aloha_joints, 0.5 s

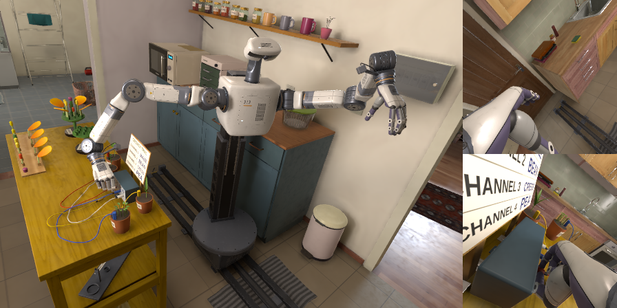R joints 27 100 -107 66 39 61 46, 208 -685 27, 16 14 -98, 94 28 19, 0, tips 17 37 105, 18 57 107, 7 43 70, -10 40 62, -21 39 55. L joints 110 36 -65 71 72 -99 31, 639 247 533, 0 0 -100, -100 0 0, 96, tips 15 12 123, 21 -106 124, 4 -106 125, -13 -107 122, -28 -104 102. Torso joints 718. Base. Camera 1298 -588 857, -80 34 -49, 32 94 12
[1.919, 0.628, -1.136, 1.245, 1.259, -1.729, 0.541, 1.00, 0.015, 0.012, 0.123, 0.021, -0.106, 0.124, 0.004, -0.106, 0.125, -0.013, -0.107, 0.122, -0.028, -0.104, 0.102, 0.471, 1.743, -1.868, 1.154, 0.676, 1.072, 0.796, 0.00, 0.017, 0.037, 0.105, 0.018, 0.057, 0.107, 0.007, 0.043, 0.070, -0.010, 0.040, 0.062, -0.021, 0.039, 0.055, 0.718, 0.000, 0.000, 0.000]

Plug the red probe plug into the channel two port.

[1.918, 0.633, -1.135, 1.248, 1.261, -1.728, 0.539, 1.00, 0.015, 0.012, 0.123, 0.021, -0.106, 0.124, 0.004, -0.106, 0.125, -0.013, -0.107, 0.122, -0.028, -0.104, 0.102, 0.542, 1.790, -1.917, 1.255, 0.659, 1.019, 0.760, 0.00, 0.019, 0.050, 0.097, 0.022, 0.043, 0.099, 0.007, 0.043, 0.064, -0.010, 0.041, 0.057, -0.021, 0.040, 0.053, 0.718, 0.000, 0.000, 0.000]
